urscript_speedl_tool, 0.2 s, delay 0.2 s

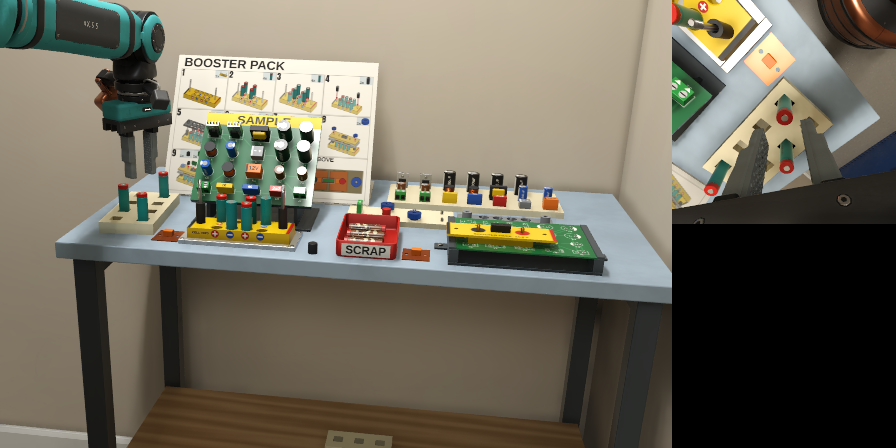R -328 351 1320, 0 100 0, -60 0 -80, 32. Camera 1312, 1 32 95, 100 -3 0

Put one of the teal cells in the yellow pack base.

speedl(in_tool([0.000, 0.000, 0.000, 0.00, 0.00, 0.00]), a=5)
rq_move(181)
